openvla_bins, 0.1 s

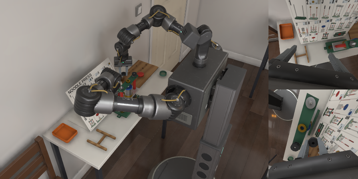R -69 -102 1755, 0 75 66, -100 5 -5, 29. L -173 69 1550, -28 40 87, 82 -39 43, 110. Base. Camera 1322, -1 -75 -66

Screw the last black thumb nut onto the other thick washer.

126 137 115 128 128 128 41 128 128 128 128 128 128 254 128 128 128
